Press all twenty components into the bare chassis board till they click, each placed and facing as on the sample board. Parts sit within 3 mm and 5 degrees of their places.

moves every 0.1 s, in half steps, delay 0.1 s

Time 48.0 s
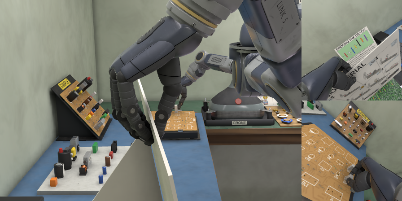C513 R525616726493600502400493505000t517536624i516558625m507545563r490543556l478542551e598570665 L501537382506599508600495493000t515461624i521448625m506450623r487452622l472450609e559531421

R503520500t502514495 Lm499511494
R503524500 Lm500510495
R501526502 Lm500511494
R501528502
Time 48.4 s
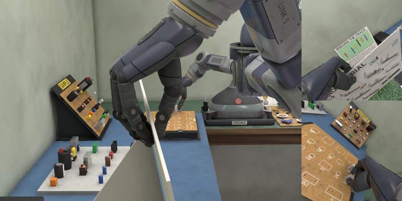C513 R525616726493600503400493505000t517536623i516557625m507545563r490543556l478542551e598570664 L501538381506599509600495493000t515461624i521448625m502451624r487452622l472450609e559531421

Rt500514496i503486495 Lm502505497
hold
hold
R501516502 Lm502507496
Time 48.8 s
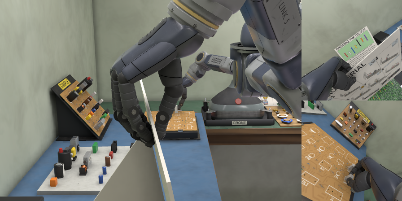C513 R525616726493600503400493505000t516536624i517557625m507545563r490543556l478542551e598571664 L501538381506599509600495493000t515461624i521448625m503450624r487452622l472450609e559531421

R502506499
R502500499
R500496500 Lm501509495r501505498
R502494499
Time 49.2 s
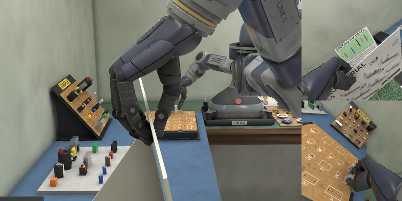C513 R525616726494600502400494505000t517536624i517558625m507545563r490543556l478542551e598570665 L501537382506599508600494493000t515461624i521448625m504450624r487452622l472450609e559531421

R502494499
Lm502508496r501503498
hold
hold
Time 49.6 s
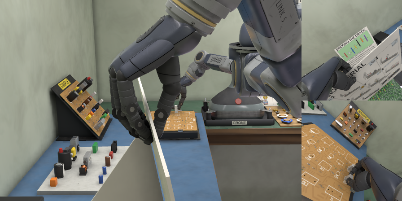C513 R525616726494600502400494505000t517536624i517558625m507545563r490543556l478542551e599570665 L501537382506599508600494493000t515461624i521448625m505450624r487452622l472450609e559531421

Rt500508498i500492498 Lm500510494r501506497
R502498499t499500500i500499500
R502500499t500499500i500501500
Rt500498500i500503500 Lm501509495r502504498
